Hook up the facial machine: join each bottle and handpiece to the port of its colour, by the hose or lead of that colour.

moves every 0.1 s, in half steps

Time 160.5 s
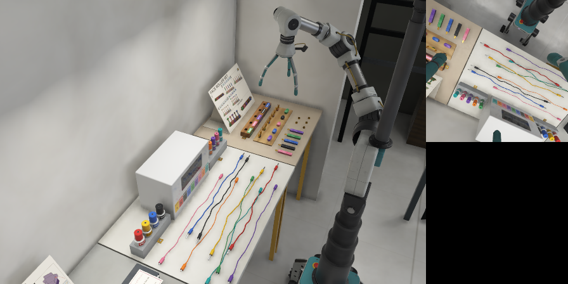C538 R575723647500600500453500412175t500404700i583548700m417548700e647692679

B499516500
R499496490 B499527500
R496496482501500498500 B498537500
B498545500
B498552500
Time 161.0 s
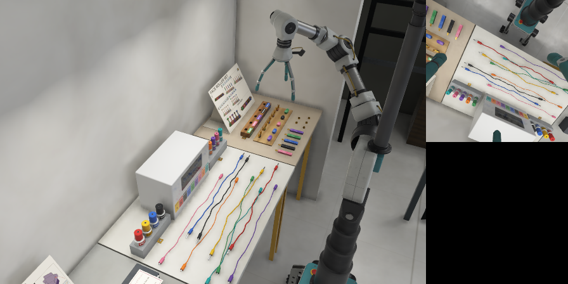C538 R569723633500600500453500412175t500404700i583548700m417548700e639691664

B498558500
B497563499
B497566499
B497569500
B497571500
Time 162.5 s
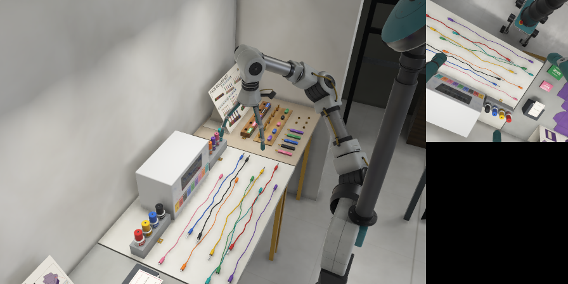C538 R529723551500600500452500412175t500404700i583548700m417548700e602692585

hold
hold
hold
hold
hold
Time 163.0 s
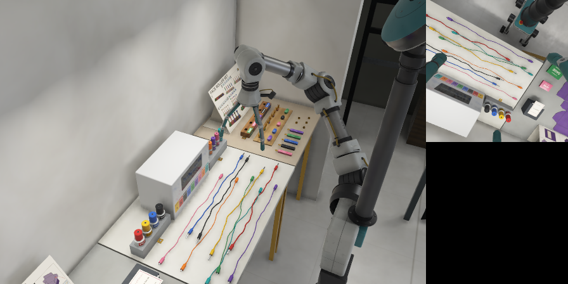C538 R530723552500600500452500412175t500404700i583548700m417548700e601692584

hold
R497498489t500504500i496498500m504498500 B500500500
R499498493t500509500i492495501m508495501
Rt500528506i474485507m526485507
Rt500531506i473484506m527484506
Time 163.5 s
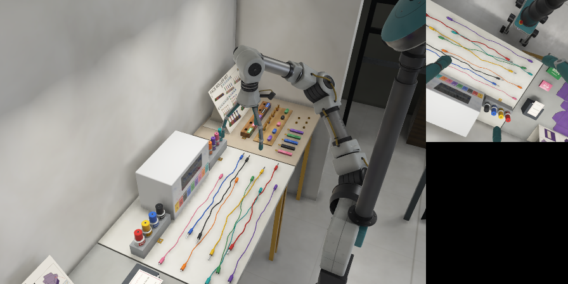C538 R529723551500600500452500412152t500418702i572541702m428541702e600692584

Rt500531504i473484504m527484504
Rt500522500i472484501m528484501
Rt500517498i473485499m527485499
Rt500513497i473485497m527485497
Rt500512496i474485494m526485494
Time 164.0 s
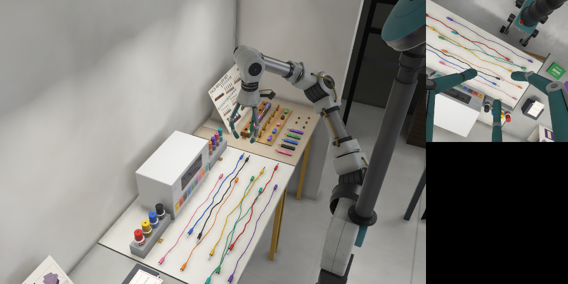C538 R529723551500600500452500412054t500458704i525514705m475514705e600692584

Rt500511496i481489494m519489494
hold
Ri496498499m504498499
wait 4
R501496494
R502496492
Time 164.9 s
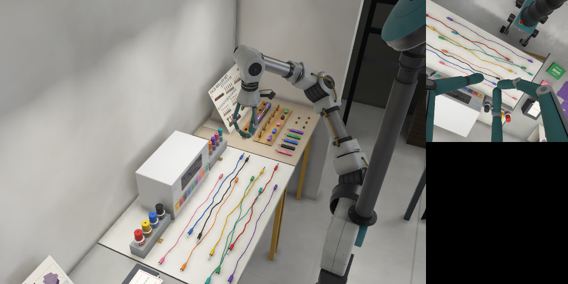C538 R529723551500600500452500412017t500469700i506504700m494504700e600692584

hold
R502496492
hold
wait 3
R500500496498498499500
R497504489496494500500
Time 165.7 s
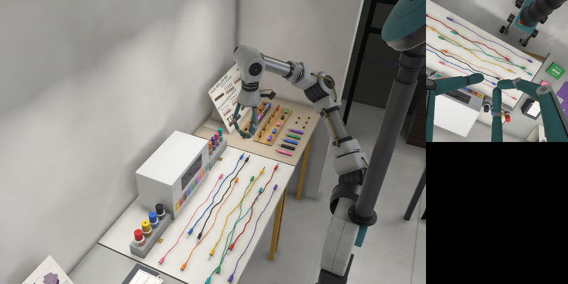C538 R529722550500600500453500412017t500469700i506504700m494504700e600691584

R492512485491488500500
R488518475487482500500e492518511
R483524468480474498500e488522514
R479530459475468500500e484528517
R474536452468462501500e478536520
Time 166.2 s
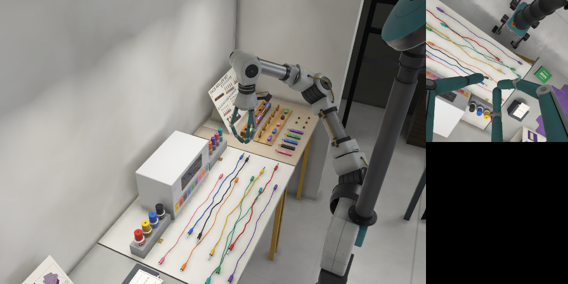C538 R527726546502599490464491407017t500469700i506504700m494504700e598694585

R471540444462458502500e476546523
R470542438457454504500e472552523
R467540430451450507500e470560527
R466540425444448511500e470564527
R463536421437448516500e468576530
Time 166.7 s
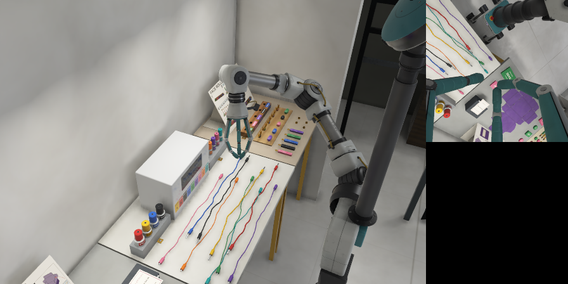C538 R521734532506593463495463407017t500469700i506504700m494504700e592704589

R461532420432450520500e468582530
R457526420425452525500e466592529
R453520422420458530500e469596529
R445514429416466534500e470606527
R437506439413474539500e477612526
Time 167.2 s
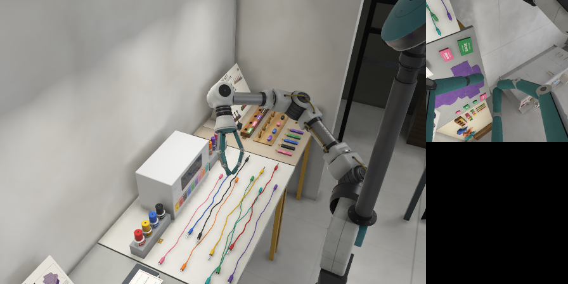C538 R512738514511565425531426440017t500469700i506504700m494504700e585720594

R429504455411486543500e482616525
R418504472410498545500e486626522
R406510488412512546500e491628518
R396514503415524547500e492628514
R389522515422536547500e500624509
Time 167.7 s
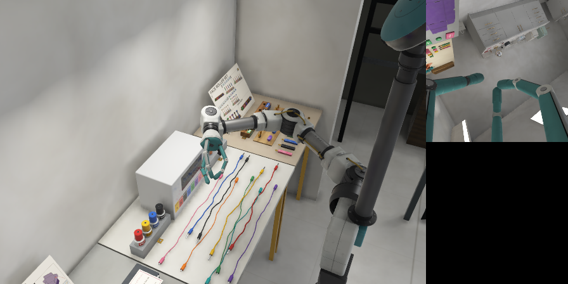C538 R495736507501513401557418490017t500469700i506504700m494504700e581744598

R384532521432546545500e501614503
R381544527444554540500e505606498
R379560530456560535500e506598494
R381582536467566528500e505594491
R384608538476570519500e506592489
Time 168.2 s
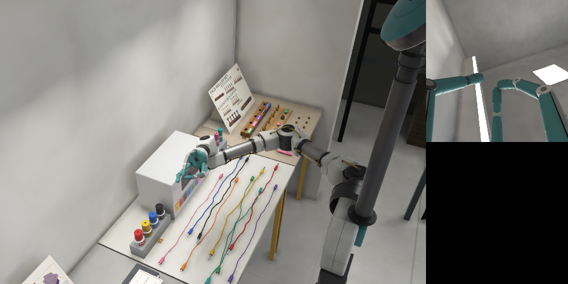C538 R469742514470471409576435496017t500469700i506504700m494504700e581764597

R390636536485572510500e511590488
R402666531497570501500e517590486
R416696521509564491500e516586483
R436722509518558483500e519586481
R458742493525550475500e522584480
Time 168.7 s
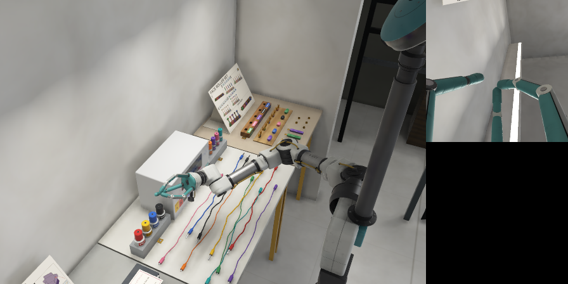C538 R447775522434468432568436464017t500469700i506504700m494504700e583781594

R480752478533540468500e523580478
R500754462542528464500e519570478
R511740449552516462500e510554478
R512712443561502463500e491530479
R503664447570490467500e469500481
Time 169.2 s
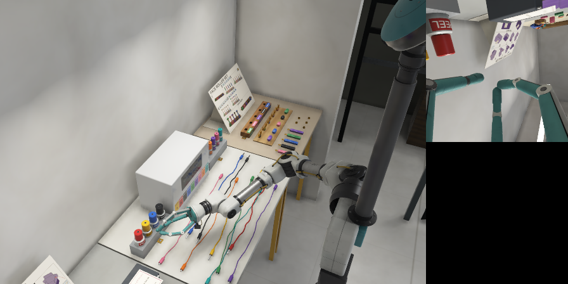C538 R444826517418503442544438435017t500469700i506503700m494504700e585795589

R490612460574480472500e450472482
R481566476574474476500e440448486
R484534483571468477500e432434486
R493514487568464480500e437432486
R503502490562460481500e438428485
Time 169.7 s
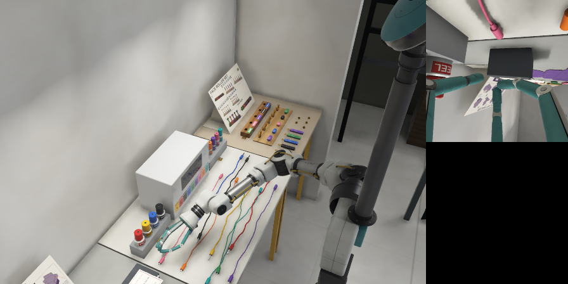C538 R442844511432544441549467419017t500469700i506504700m494504700e575787586

R514494491555458482500e443434483
R520486493550456484500
R527480492545456484500
R532474495540456485500
R535472494535458485500
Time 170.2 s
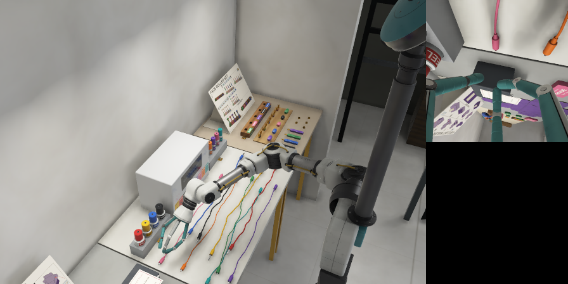C538 R448844511455570444569487429017t500469700i506504700m494504700e565775582

R536470497530460487500
R537468495525462486500
R536468497522466489500
R534468496517468489500e477460483
R529472497516472491500
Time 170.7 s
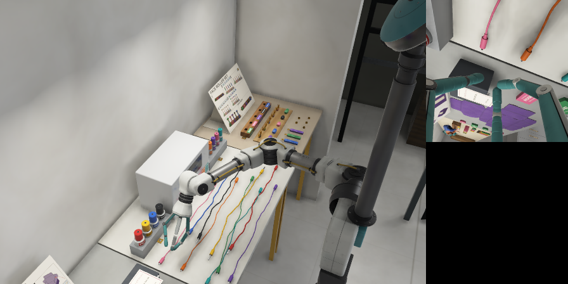C538 R456839511475582448584492447017t500469700i506504700m494504700e560766579

R526474498514476491500
R522480498510480494500
R515484497507486495500
R511488497504490497500
R506492497
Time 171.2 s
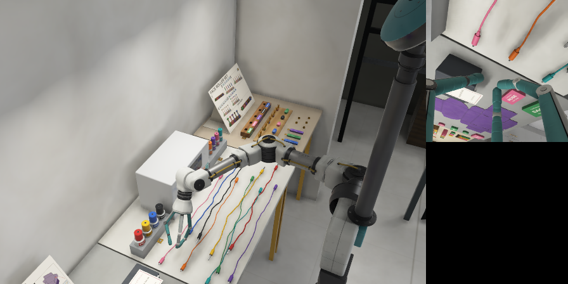C538 R460836511485586451590491457017t500469700i506504700m494504700e557762577

hold
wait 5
R503498499
hold
hold
R501498498
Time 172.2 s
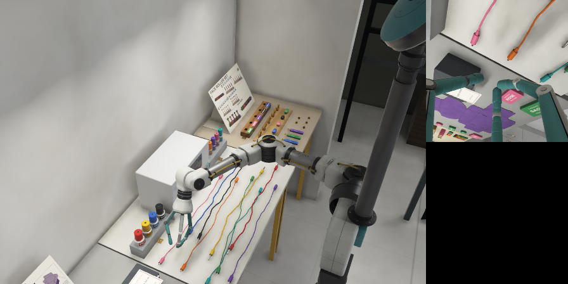C538 R461836511486586451591491458017t500469700i506504700m494504700e557762577

hold
hold
R489518503
R476540510
R461566518
R450580521e464540444
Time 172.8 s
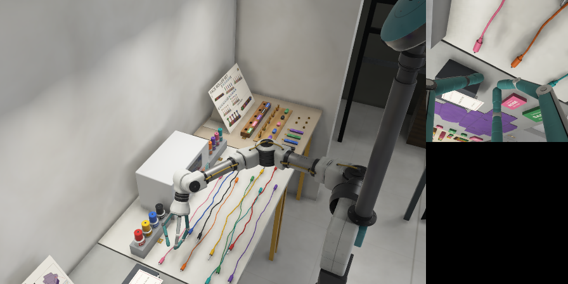C538 R457842513486586451591491459017t500469700i506504700m494504700e555765574

R449584523e461546433
R450580521e460544426
R461568518e465540431
R467554514
R479534509
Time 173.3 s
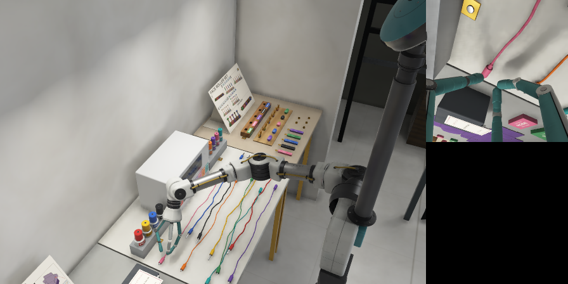C538 R448857518486586451591491459017t500469700i506504700m494504700e548773562

hold
hold
hold
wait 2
R499510488500502500500
R497522480500504500500
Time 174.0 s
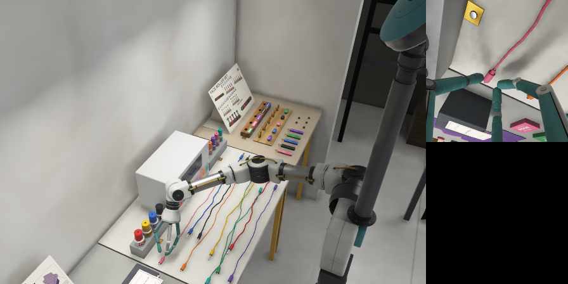C538 R447859518486586451591491458017t500469700i506504700m494504700e547774559

R495534472
R493538471500504500500
R494536478
R499532486
R501520494502502501500
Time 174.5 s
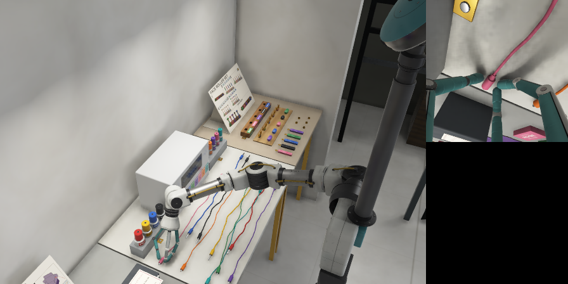C538 R445866514485586451590491456017t500469700i506504700m494504700e545778553

R502510496
Rt500498501
Rt500497501i500499499
Rt500495502
Rt500494502
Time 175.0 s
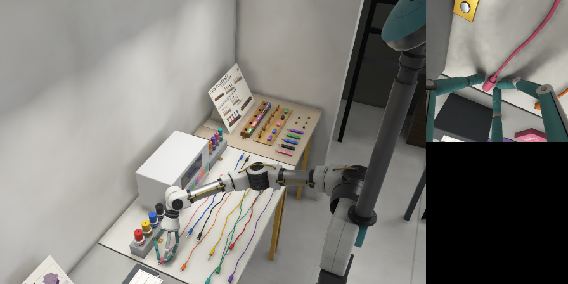C538 R445866514483586452589493456016t500471699i506503699m494504700e546779553

Rt500502500i498499500m503498499
Rt500505500i497499501m504498500
Ri496499500
Ri497499500
Rt500504500
Rt500505500
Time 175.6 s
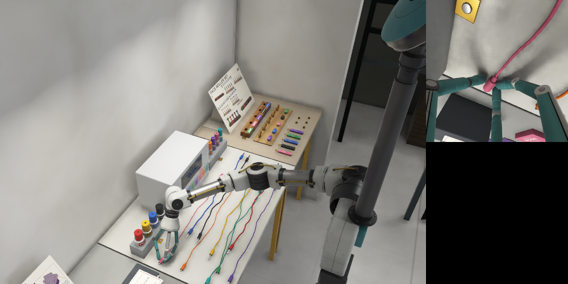C538 R444866514483586452589493456012t500474699i504502700m495502701e546779553

hold
Rt500504500
Rt500505500
hold
Rt500504499i493496497m509496496
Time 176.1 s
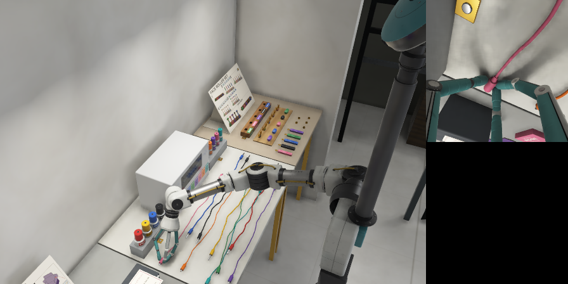C538 R444866514483586452589493456010t500477700i504502700m495502701e546779553

Rt500515495i479489490m523488489
Rt500526490i467481480m535481479
Rt500529489i463480477m539479476
hold
hold
hold
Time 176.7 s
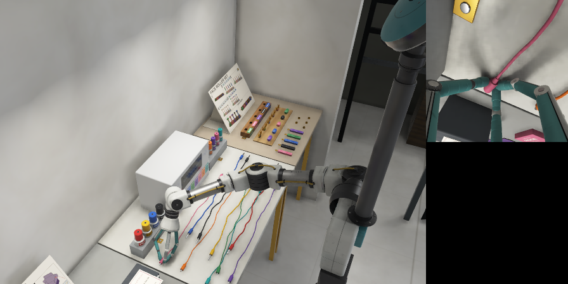C538 R444867514484586452589492456005t500480697i503501699m496501700e545779553

hold
R506498497
R508488498
R512466502
R518442509501502498500t500523492i468481480m535481479e515466549
R535424523500510500500t500517495i474485486m528485485e538450593
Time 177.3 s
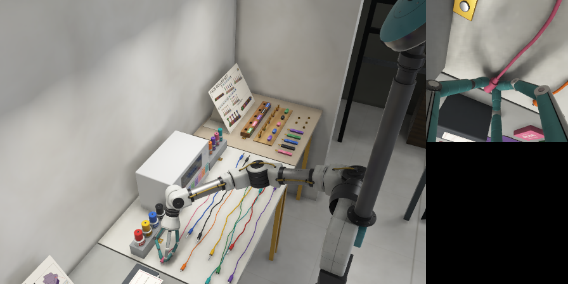C538 R446863514484586452589492456005t500480697i503501699m496501700e547777557

R558416536500522500500e568446627
R584416550500530500500e591442647
R600416559503534499500
R609420563503538499500
R612422563501540498500t500521493i470483483m532483482
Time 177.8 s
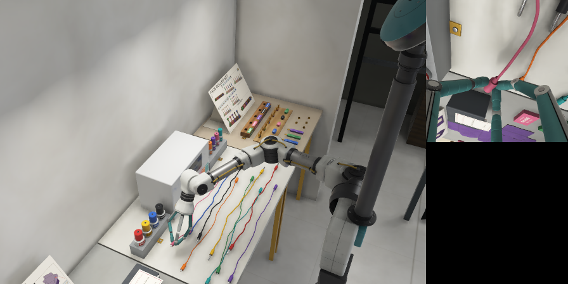C538 R460847525475587458579493439006t500479698i503501699m496501700e564765584

R613424563500542500500t500520494i472484484m530484483e627446605
R612426567500542500500t500518495i474485486m528485485e624446590
R608434574501542498500t500519494i472484485m530484484
R602444585501542498500m530484483
R595458597503544499500
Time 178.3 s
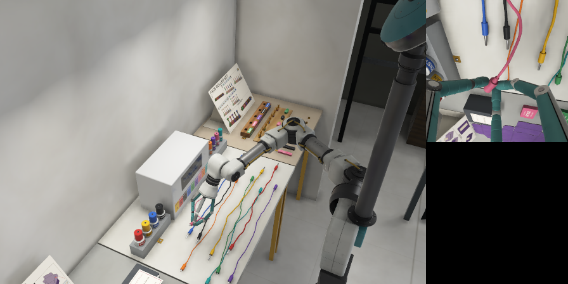C538 R480834541464587467558494419006t500479698i503501699m496501700e589755602

R587472608503544499500
R581484616503544499500t500518495i474485486m528485485e619490537
R573492621503542499500
R570496622503542499500
R569498621503542499500t500518494
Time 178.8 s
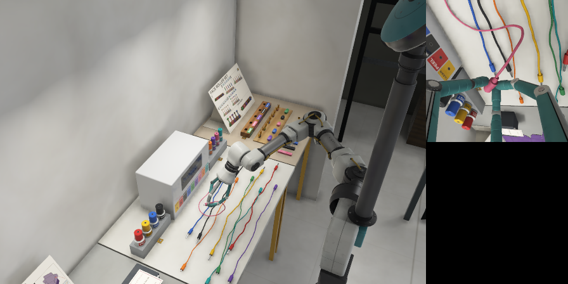C538 R495830565456588481532495405006t500479698i503501699m496501700e613753610

R568498623503542499500
R567498625504542500500
R563502627504542500500e589502503
R554510627504542500500e580504500
R536526624504544500500e548508499
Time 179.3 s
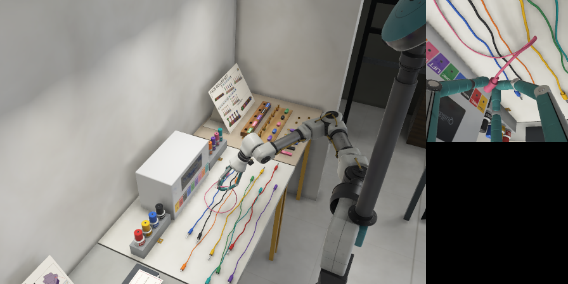C538 R508831591452588496503497400006t500479698i503501699m496501700e632754611

R511544619504546500500e519516499
R482564609504548500500e478522499
R459574594504546500500
R443578572504540500500
R439572554504534502500
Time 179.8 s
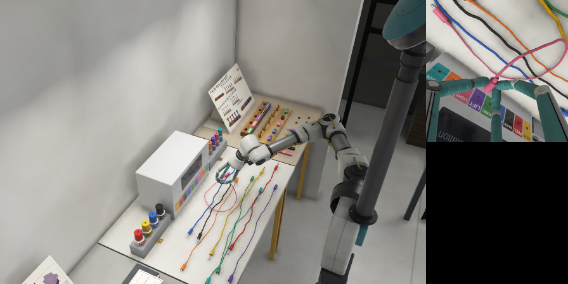C538 R505843614454588512473499404006t500479698i503501699m496501700e627758611

R443560538504528502500t500521493i470483483m532483482
R454546525504522502500t500524491i467481480m535481479
R471528512502514501500t500518495i474485486m528485485
R485512503502508501500
Rt500518495
